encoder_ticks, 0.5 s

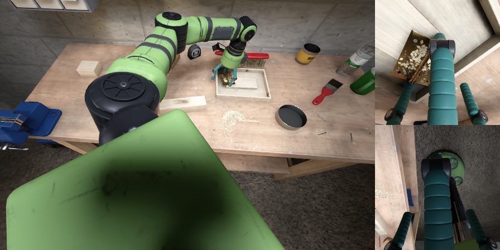R joints 121 41 -99 111 -64 93 -111, 408 -139 280, 0 0 -100, 0 -100 0, 102. L joints 75 53 -85 66 83 -88 -39, 511 420 30, -12 5 -99, -79 -62 6, 88. Torso joints 780. Camera 84 55 549, 25 40 -88, 85 -53 0
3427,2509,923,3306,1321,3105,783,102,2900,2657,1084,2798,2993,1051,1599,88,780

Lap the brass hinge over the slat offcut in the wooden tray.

3427,2509,923,3306,1321,3105,783,102,2902,2656,1102,2808,3008,1028,1765,76,780
